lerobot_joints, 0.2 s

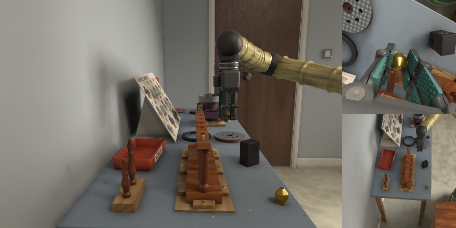R joints 109 56 89 117 106 98 -124, 629 -233 139, 1 0 -100, -10 99 0, 24. Torso joints 441. Camera 759 612 321, 7 -98 -21, -100 -7 -3
{"j1.pos": 108.9, "j2.pos": 56.2, "j3.pos": 89.1, "j4.pos": 117.0, "j5.pos": 105.6, "j6.pos": 98.2, "j7.pos": -124.0, "grip.pos": 22, "t1.pos": 440.7}

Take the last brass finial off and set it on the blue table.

{"j1.pos": 107.7, "j2.pos": 58.8, "j3.pos": 86.7, "j4.pos": 121.8, "j5.pos": 103.9, "j6.pos": 95.4, "j7.pos": -113.8, "grip.pos": 13, "t1.pos": 440.7}
